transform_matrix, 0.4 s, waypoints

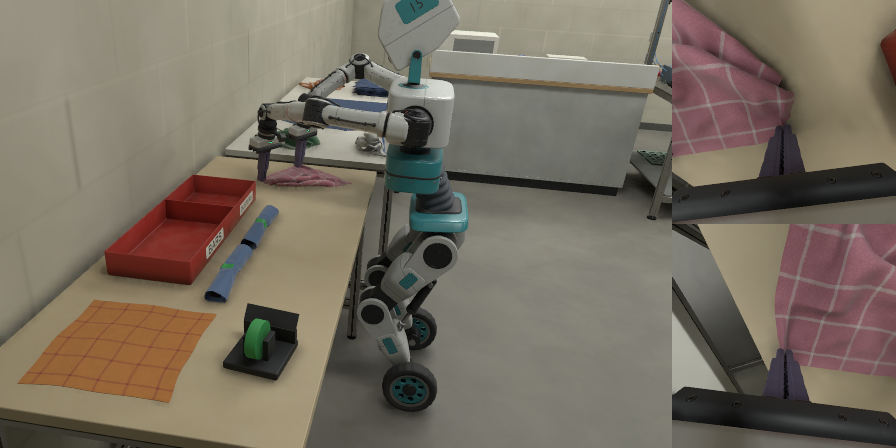R 502 -214 15, 13 -7 -99, 47 88 0, 3. L 601 -20 15, 13 -6 -99, 47 88 1, 2. Base. Camera 43 1951 770, 12 -90 -42, -99 -16 5
right matrix: -0.875 0.468 0.127 0.502 0.463 0.884 -0.067 -0.214 -0.143 0.000 -0.990 0.015; gripper: 0.003
left matrix: -0.873 0.471 0.129 0.601 0.467 0.882 -0.062 -0.020 -0.143 0.007 -0.990 0.015; gripper: 0.002
base: 0.000 0.000 0.000

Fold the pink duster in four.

right matrix: -0.875 0.468 0.126 0.502 0.464 0.883 -0.066 -0.212 -0.142 0.001 -0.990 0.013; gripper: 0.006
left matrix: -0.873 0.472 0.127 0.601 0.468 0.882 -0.063 -0.020 -0.141 0.004 -0.990 0.013
